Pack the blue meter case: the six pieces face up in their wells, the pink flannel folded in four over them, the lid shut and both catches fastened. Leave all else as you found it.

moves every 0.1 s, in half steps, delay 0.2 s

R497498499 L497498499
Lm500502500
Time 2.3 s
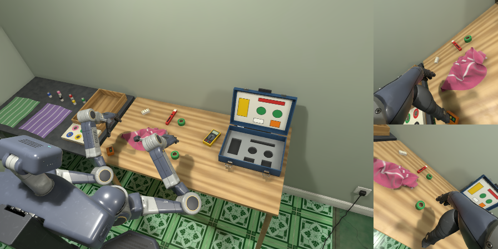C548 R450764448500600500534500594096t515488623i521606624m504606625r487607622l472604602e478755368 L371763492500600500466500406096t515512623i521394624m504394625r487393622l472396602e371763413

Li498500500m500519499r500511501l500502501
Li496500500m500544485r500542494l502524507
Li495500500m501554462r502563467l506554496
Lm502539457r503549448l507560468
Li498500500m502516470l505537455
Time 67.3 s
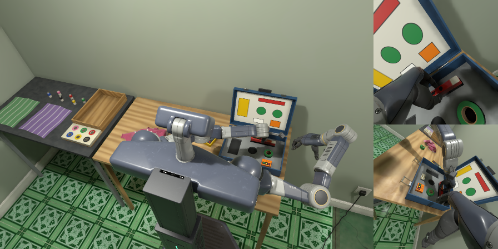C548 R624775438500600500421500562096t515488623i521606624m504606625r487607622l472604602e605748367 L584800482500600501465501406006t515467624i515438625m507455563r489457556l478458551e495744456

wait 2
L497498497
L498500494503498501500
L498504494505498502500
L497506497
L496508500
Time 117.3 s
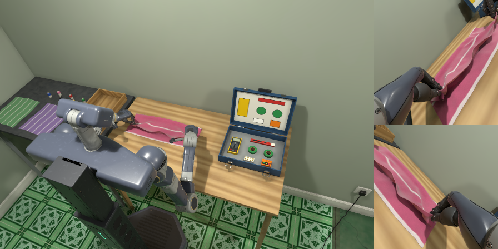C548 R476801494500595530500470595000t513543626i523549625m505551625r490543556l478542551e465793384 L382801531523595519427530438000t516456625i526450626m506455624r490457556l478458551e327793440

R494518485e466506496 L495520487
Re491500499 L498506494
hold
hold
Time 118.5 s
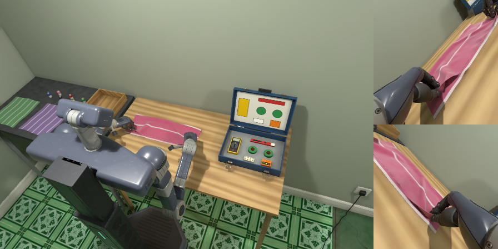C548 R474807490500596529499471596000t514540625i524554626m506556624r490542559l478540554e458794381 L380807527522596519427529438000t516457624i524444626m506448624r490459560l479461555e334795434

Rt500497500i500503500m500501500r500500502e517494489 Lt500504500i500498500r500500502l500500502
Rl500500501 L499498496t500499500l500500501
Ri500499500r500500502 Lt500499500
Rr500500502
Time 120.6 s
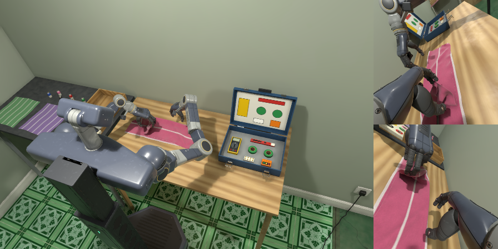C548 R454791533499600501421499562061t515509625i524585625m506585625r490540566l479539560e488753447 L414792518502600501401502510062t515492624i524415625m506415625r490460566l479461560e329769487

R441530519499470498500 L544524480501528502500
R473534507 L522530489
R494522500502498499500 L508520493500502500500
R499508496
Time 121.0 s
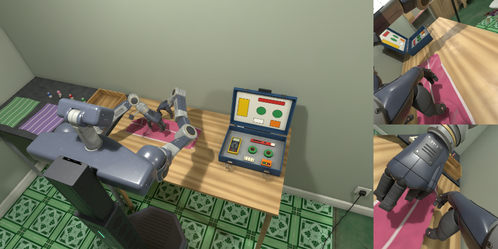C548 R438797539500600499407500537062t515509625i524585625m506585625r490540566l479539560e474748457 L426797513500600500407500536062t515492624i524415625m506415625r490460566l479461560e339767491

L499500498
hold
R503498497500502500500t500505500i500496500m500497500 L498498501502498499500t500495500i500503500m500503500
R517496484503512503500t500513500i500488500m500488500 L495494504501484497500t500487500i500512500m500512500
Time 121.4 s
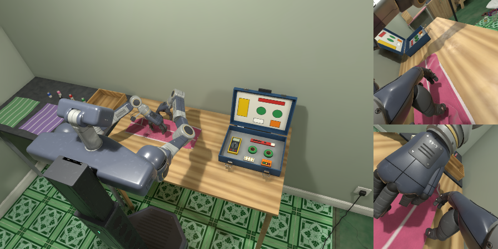C548 R437799540500600500407500536062t515509625i524585625m506585625r490540566l479539560e473749457 L427799512500600500407500537062t515492624i524415625m506415625r490460566l479461560e339767490

R535492469506522504500i500488500m500488500e562536449 L490490506501466497500i500512500m500512500
R552486453509534507500t501506500i499497500m500498500l500500499 L490488506501460497500i500503499m500503499
R563482442512542508500t500500499i500498500m500498500l501500500 L490488506501462497500t500501500i500502500m500502500
R571484431513548510500t500504499i500497499m500496499 L492490507501462497500t500498500i500503500m500503500e481510484
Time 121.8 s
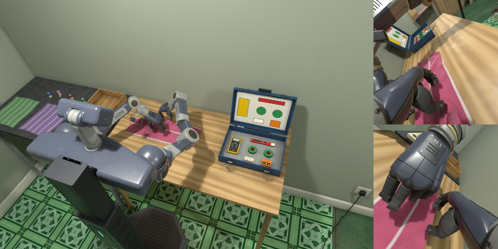C548 R442798536499600503412497547039t515520625i524574625m506574625r490540566l479539560e485757447 L425797514501600501402501521039t515480624i524426625m506426625r490460566l479461560e335770487

R573484423513554510500t501514497i499491499m500490498r500500498l500500498 L493492509500460496500t501488497i499509499m500509498r500500498l500500498e483510485
R564488418513554510500t500503500i500498500m500499500r499500500l499500500 L496494510500458496500t500496500i500501500m500502500r500499500l501500500
R554494414513552510500t501509499i500496500m500496500r500500498l500500498 L498496512501458497500t500502501m500498501r500500501
R542500412513550510500t499493502i501504501m500503501r500500501l500500501 L503498512501458497500l500500501
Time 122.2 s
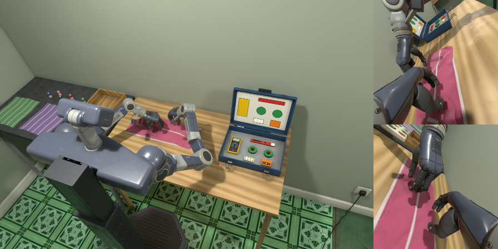C548 R458794521495599515437485576026t516528623i523569625m506569624r490540565l479539559e495772419 L424796517504600502401504490027t516473623i523431625m506431624r490460565l478461559e331773483

R533508409512550508500 L504500511500458496500
R526510414511546506500r500500502e399568398 L506502510501460497500
R519510423509538505500t500497500i500501500 L508504510501464497500
R514512434507532506500 L508504510501466497500
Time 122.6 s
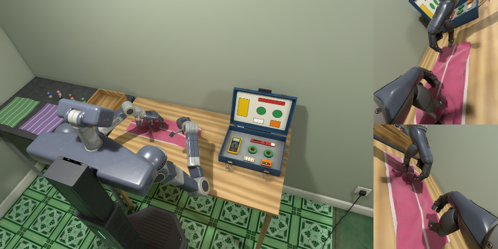C548 R468795502495596528472472592034t515523625i524572626m506571625r490540565l478539559e478789393 L425796519506600503409506459035t515478625i524428625m506428626r490460566l479461560e333777480

R511510446504526505500 L509504512501464497500
R507508458503520503500 L511504511501464497500
R503506475500510500500 L507504506501478497500
R498506490497502499500
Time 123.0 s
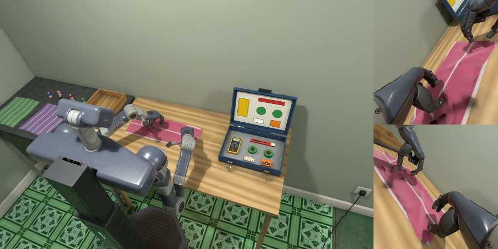C548 R472796489498594535496465594036t515521624i524572626m506572625r490540566l478539559e442796389 L427797522506600505424508436035t515478625i524428625m506428626r490460566l478461560e337779478

hold
hold
hold
hold
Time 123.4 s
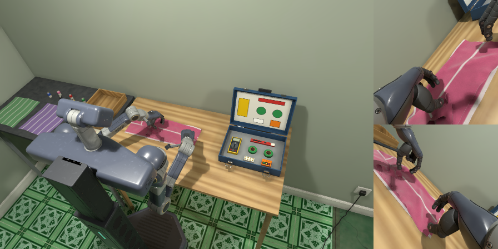C548 R472797487499594534499466594036t515521624i524572626m506572625r490540566l478539559e438796390 L428797523507600506428509431035t515478625i524428625m506428626r490460566l478461560e337780478

R497500497
R497502497
hold
L499498498
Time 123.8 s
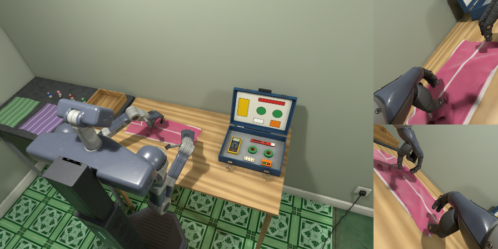C548 R472797487499594534499466594036t515521624i524572626m506572625r490540566l478539559e437796390 L428797523507600506428509432035t515478625i524428625m506428626r490460566l478461560e337780478

hold
hold
R503510503486508501500e587502480 L497512499499500503500
R509522507468516502500e662496478 L495524498497500503500
R516526509462518502500 L497528497497500503500
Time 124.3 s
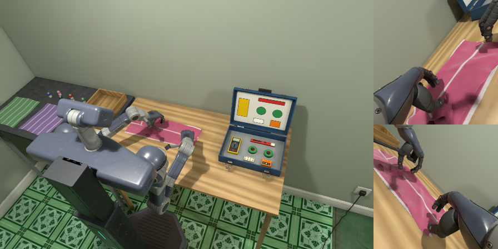C548 R471798487499595533500467595036t515521624i524572626m506572625r490540566l478539559e444796388 L427797523507600506428509432035t515478625i524428625m506428626r490460566l478461560e337780477

R517528510460520503500 L497526499
R513524510469518504500 L497524499
R505522507486510501500 L497522499
R500522500496504500500 L497520497499500503500
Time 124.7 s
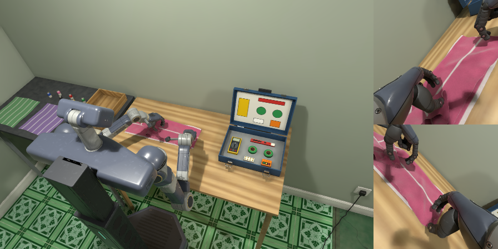C548 R475804489501600504513496599036t515521624i524572626m506572625r490540566l478539559e474791394 L427804523504600504427506431035t515478625i524428625m506428626r490460566l478461560e337782475

R499522496 L497518497e497500499
R499514498 L499510498500500500500e496500500
R500506500 Le497500499
L499500498
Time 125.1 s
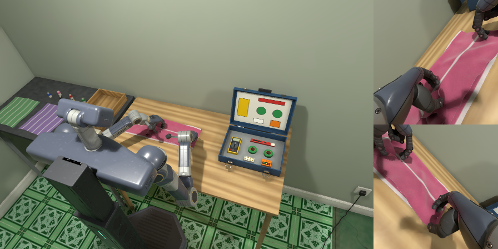C548 R475809489500600500517500599036t515521624i524572626m506572625r490540566l478539559e472792393 L426808523503600503427505431035t515478625i524428625m506428626r490460566l478461560e337782474

Rm500501501
Rt500502500i500499500 Lt500497500m500502500
Rt500506500i500495500m500496500 Lt500493500i500505500m500506500
Rm500495500
Rt500505500i500495500 Lt500494500i500505500m500506500
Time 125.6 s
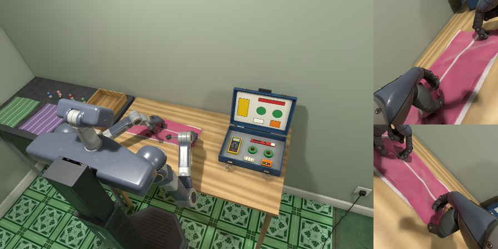C548 R475809489500600501517499599034t515522624i524571625m506571625r490540566l478539559e472792393 L426808523504600503428505431033t515477625i524428625m506429626r490460566l478461560e337782474

Rt500505500i500494500m500496500 Lt500495500i500505500m500506500
Ri500494500m500495500 Lt500495500i500505500m500506500
Rt500505500i500494500 Lt500495499i500505500m500506499
Rt500505500i499493500m500495500 Lt499494499i500505500m500506499
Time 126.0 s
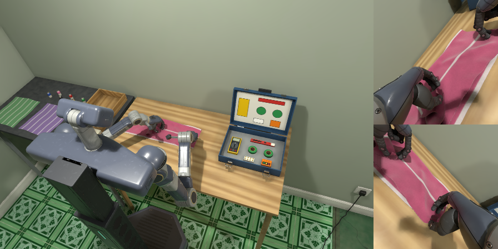C548 R476809489500600501517499599022t515529625i524565626m506566625r490540566l478539559e472792393 L426808523504600503427505431019t516469625i524435625m506437626r490460566l478461560e337782474

Rt500505499i499493499m500495500 Li500505500m500506500
R499502496t500506499i500492499m500495500 Li500505500
Rt500505500i500493499m500495500 Lt500497500i500505500m500505500
Ri500495500m500495500 Lt500497500i500505500m500506499
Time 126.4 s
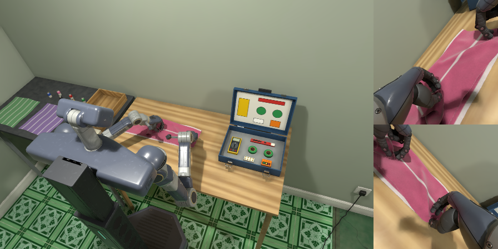C548 R475809489500600501517499599011t515533624i524558626m506560625r490540566l478539559e472792393 L426808523504600503427505431006t515464624i524441625m506444626r490460566l478461560e337782474

Rt500505500i500495500m500495500 Lt500496500i500506500m500506499
Rt500506500i500495500m500494500 Lt500495500i500506500m500507499
Rt500507500i499494499m500494500 Lt499497500i499507499m500507499
Rt499508499m500494499 Lt500490497i498506498m499506497
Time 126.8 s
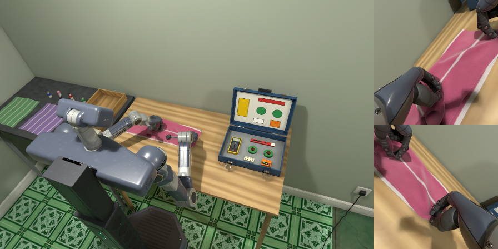C548 R475809489500600501517499599002t516537625i524552626m507555626r490540566l478539559e472792393 L426808523504600504427505431002t516464625i525446626m507447627r490460566l478461560e337782474

Rt499509499m500494499 Lt501477491i496512495m498512493r500500497l501500498
Rt500510497i499497499m499495498 Lt503466485i495515494m497517490
Rt501522491i497492497m498490495r500500497l501500498 Lt503464484i496515493m498518490r500500497l501500497
Rt503535485i495486494m497483491 Lr500500497
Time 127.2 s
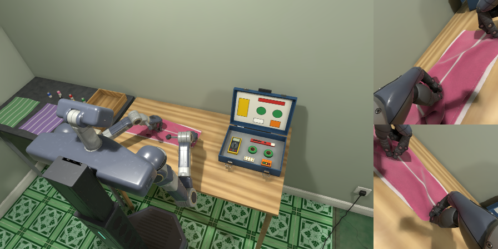C548 R476809489500600501517499599000t515539626i524548625m507552627r490540566l478539559e472792393 L426808522504600504427505431000t516464626i524451625m507448626r490460565l479461559e337782474

Rt504536484i495486493m498482490r500500497l501500497 Lr500500497l501500497
Rt504535484r500500497 Lr500500497
Ri494488494r500500497l501500497 Lr500500497l500500498
Rr500500497 Ll500500498
